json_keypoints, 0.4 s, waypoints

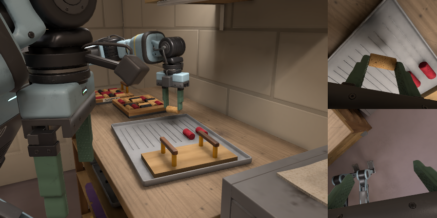R 403 -364 192, 0 0 -100, 0 -100 0, 110. L 563 289 84, 1 -1 -100, 81 -59 1, 48. Base. Camera 509 -666 369, 2 95 -30, 100 -3 -2
{"right": {"points": [402.8, -364.0, 311.7, 402.8, -299.0, 191.7, 402.8, -429.0, 191.7]}, "left": {"points": [562.1, 289.3, 203.9, 590.5, 268.4, 84.2, 535.5, 308.7, 83.5]}, "base": [0.0, 0.0, 0.000]}

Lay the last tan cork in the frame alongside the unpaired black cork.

{"right": {"points": [402.7, -363.7, 312.4, 402.8, -298.8, 192.4, 402.7, -428.8, 192.4]}, "left": {"points": [490.7, 378.4, 204.7, 522.3, 371.6, 84.7, 459.3, 384.3, 84.6]}, "base": [-0.1, 0.0, 0.000]}
